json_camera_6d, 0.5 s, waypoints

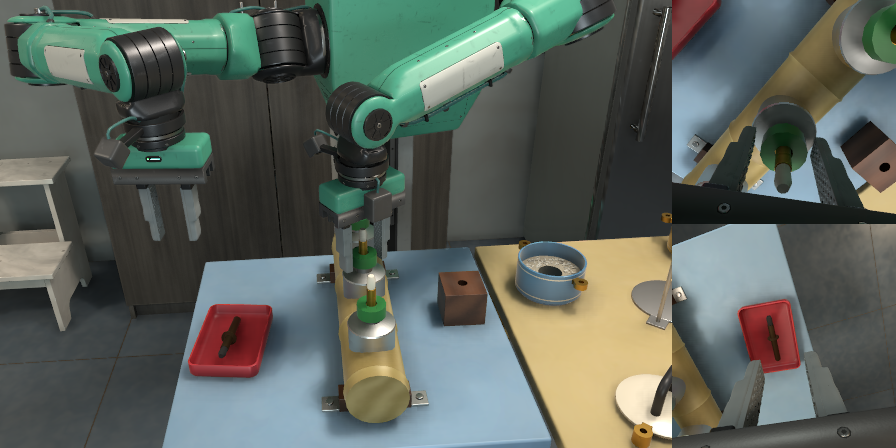R -201 6 810, 5 87 50, -100 0 9, 36. L 39 45 911, 4 87 50, 83 -30 47, 49. Camera 627, -4 -87 -49
{"right": {"position": [-0.201, 0.006, 0.810], "rotation": [-0.082, 0.499, -0.863, -0.996, 0.000, 0.094], "gripper": 0.036}, "left": {"position": [0.039, 0.045, 0.911], "rotation": [-0.554, -0.396, 0.732, 0.832, -0.300, 0.466], "gripper": 0.049}}

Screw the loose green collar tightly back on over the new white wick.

{"right": {"position": [-0.201, 0.006, 0.810], "rotation": [-0.082, 0.503, -0.860, -0.996, -0.001, 0.094], "gripper": 0.036}, "left": {"position": [0.039, 0.044, 0.911], "rotation": [-0.450, -0.431, 0.782, 0.892, -0.253, 0.374], "gripper": 0.026}}
